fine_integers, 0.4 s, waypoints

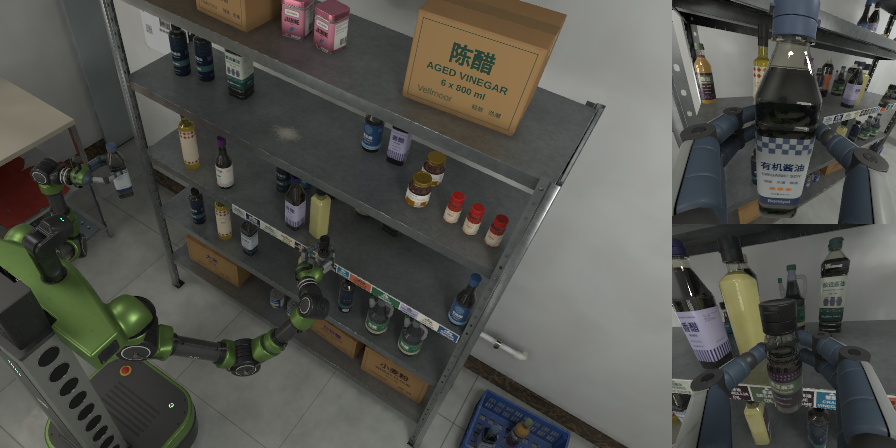R 661 -498 1053, 99 16 0, 16 -99 0, 28, tips 0 -24 145, 12 19 146, -12 22 147. L 491 299 1102, 88 -48 0, -48 -88 0, 51, tips 0 36 145, 12 -33 146, -12 -32 146. Base. Camera -324 -1060 2442, 59 32 -74, 55 -83 8
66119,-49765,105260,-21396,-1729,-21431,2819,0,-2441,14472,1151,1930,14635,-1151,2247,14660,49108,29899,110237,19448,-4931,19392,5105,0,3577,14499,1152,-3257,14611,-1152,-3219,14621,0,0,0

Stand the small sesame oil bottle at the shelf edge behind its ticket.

66057,-53685,105434,-20776,-2681,-20809,1345,0,-757,13885,1152,632,14154,-1151,653,14159,49126,29876,110376,19436,-4908,19398,3614,0,737,13773,1152,-904,13938,-1151,-965,13962,1,-22,0
